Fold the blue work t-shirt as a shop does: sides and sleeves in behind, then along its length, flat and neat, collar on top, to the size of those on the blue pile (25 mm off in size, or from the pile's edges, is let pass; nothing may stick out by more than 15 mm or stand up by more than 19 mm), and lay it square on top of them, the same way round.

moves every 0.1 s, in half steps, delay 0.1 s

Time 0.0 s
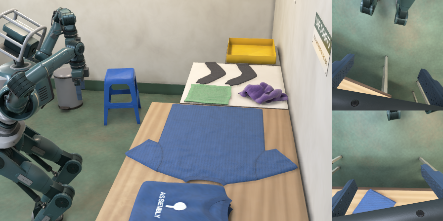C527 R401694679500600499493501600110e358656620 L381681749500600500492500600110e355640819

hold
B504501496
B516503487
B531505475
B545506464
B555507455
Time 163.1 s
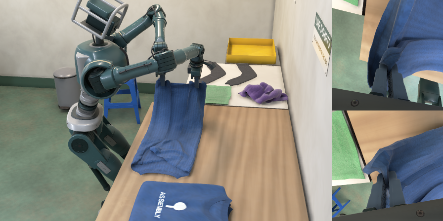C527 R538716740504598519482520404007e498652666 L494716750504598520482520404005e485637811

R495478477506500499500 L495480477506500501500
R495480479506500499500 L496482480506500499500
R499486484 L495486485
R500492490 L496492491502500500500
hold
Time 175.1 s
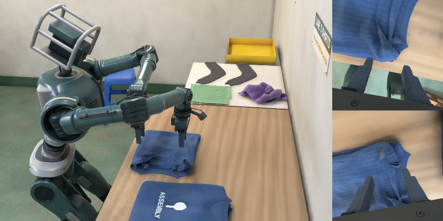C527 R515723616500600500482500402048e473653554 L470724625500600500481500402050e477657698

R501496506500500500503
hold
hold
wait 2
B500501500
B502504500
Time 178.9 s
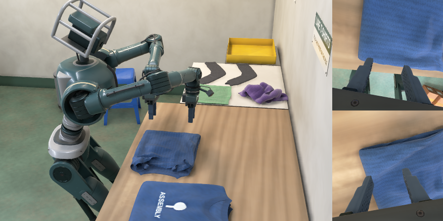C527 R527728672496599483482483403051e492656618 L481728681497599483481483403050e483665765

R503534532488500503500 L501530533490500502500
R502538526490500502500 L502536528490498502500
R503540522492500502500 L501538522490500502500
R504540518492500500500 L502538518492500502500
R501536516492500500500 L503534514494500501500e486518519
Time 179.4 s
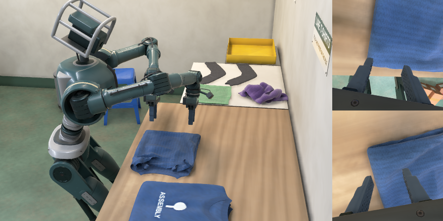C527 R527737680495596474482474405051e491664633 L481737689495596474482473405050e476673778

R501530512494500501500 L503530512494500501500e486514519
R501518506 L501518506
L500508502
hold
hold
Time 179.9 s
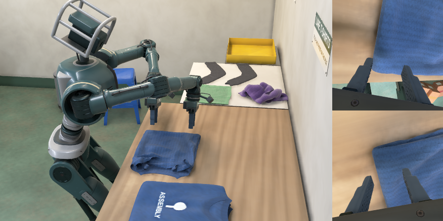C527 R528743683494595470482469406051e491670639 L481743691494595470482469407050e473676782

R500500498 L500502500502500500500
R499502496504500499500 L500504498504500499500
R499506494506500499500 L501506496506500499500
R499508494506500499500 L501510496506500499500
R499512494508500498500 L502514498506500499500
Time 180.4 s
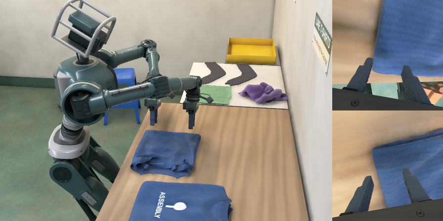C527 R528743682495596472482472406051e491669637 L481744691495596472482472406050e474676780

R497514495508500498500 L500518498508500498500
R499518494508500498500 L499520496510498498500
R497522497508500498500 L499524496508500498500
R499524496508500498500 L500526498508500498500
R500526498508500498500 L500526500506500499500
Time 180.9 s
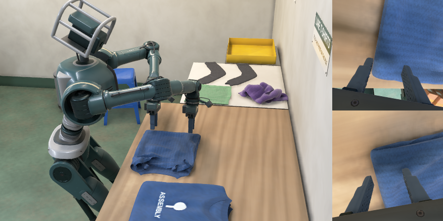C527 R527748681496598479482478404051e493669631 L481748690496598479482478404050e478677776

R500526500 L500526500
R500528500 L500528500
R500526502 L500526500
R500524500 L500522500
R500514500 L500514500
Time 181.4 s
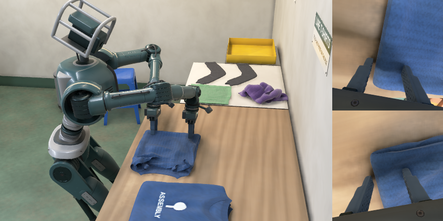C527 R527755680497598482482482403051e493673630 L481755690497598481482481404050e479681773

hold
hold
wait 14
R500502500500500500497 L500502500500500500497
R500502498498500500500 L500502498
R499504496496500501494 L499502496498500500496
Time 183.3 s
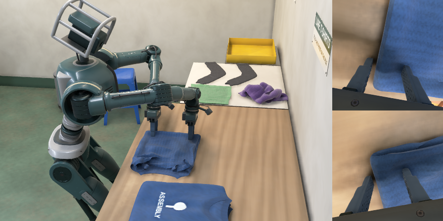C527 R527756680497598482482482403050e493674630 L481757690497598481481481404048e479682773

R499504494 L501502496496500501500
R499504494497500503495 L501502496496500501496
R498504492495500503500 L501502494494500501500
R499504494494502501495 L499502494494500501495
R498504492492500502500 L499502494494500501500
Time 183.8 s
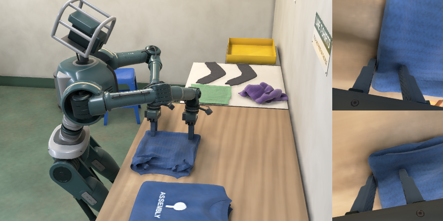C527 R527756680496598479482479404040e493674631 L481757689496598479482478404040e479683774

R498504492492500502496 L499502494494500501496
R498504492492500502500 L499502494492500502500
R498504492492500502495 L499502494492500502495e495500507
R498504490490500502500 L498502492492500502500
R498504490490500502496 L501502494490500502496
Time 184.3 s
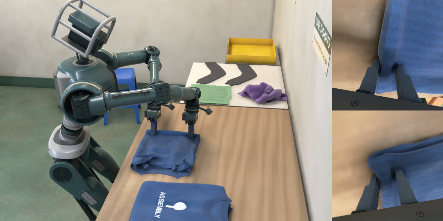C527 R527756679495596474482473405028e492675634 L481757688495596473482472406028e478683775

R498504492489500505500 L501502494488500503500
R498504492489500505495 L501502494488500503495
R498506490488500503500 L500502492490500502500
R500506490490500502495 L499502494494500499495
R499508488 L499504494
